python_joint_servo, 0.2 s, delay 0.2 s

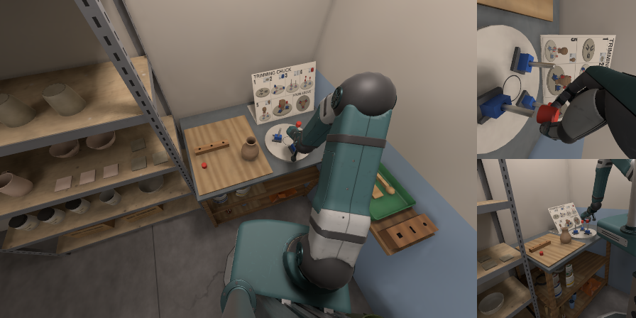R joints 0 42 121 -38 -59, 631 -22 155, 48 -52 -71, 73 68 0, 12, tips 15 28 124, 15 65 125, 6 45 64. Torso joints 732. Camera 8 184 869, 52 9 -85, 17 -99 0
arm.servo_j([0.002, 0.734, 2.105, -0.664, -1.027])
arm.gripper.move(0.012)
arm.move_thumb(0.015, 0.028, 0.124)
arm.move_index(0.015, 0.065, 0.125)
arm.move_middle(0.006, 0.045, 0.064)
torso.move(0.732)

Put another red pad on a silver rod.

arm.servo_j([0.014, 0.754, 2.074, -0.651, -1.034])
arm.gripper.move(0.000)
arm.move_thumb(0.015, 0.036, 0.122)
arm.move_index(0.016, 0.057, 0.123)
